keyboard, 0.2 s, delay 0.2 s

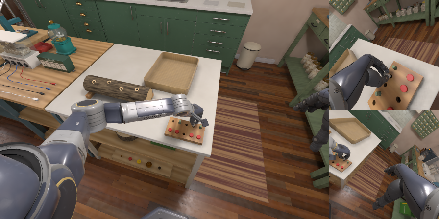R 349 306 207, 0 100 0, 27 0 96, 96, tips 15 -12 123, 21 106 124, 4 106 125, -13 107 122, -28 104 102. L 145 613 433, 1 100 0, -70 1 -71, 2, tips 15 -40 124, 25 -57 126, 6 -56 125, -10 -40 63, -21 -40 57. Camera 670, 0 77 64, 100 0 0

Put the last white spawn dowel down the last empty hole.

L> a38 r18 w14 i1 q5 l1 x2 thumb 1 -1 -1 ring 0 0 -2 little 0 0 -1
